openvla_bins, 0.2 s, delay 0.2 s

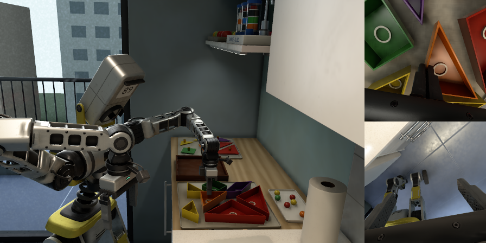R -165 245 816, -2 96 27, -39 24 -89, 110. L 115 301 1297, -2 97 22, 5 23 -97, 2. Base. Camera 697, 2 -96 -27

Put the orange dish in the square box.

128 128 128 128 128 128 255 129 118 128 130 103 122 0 128 128 128
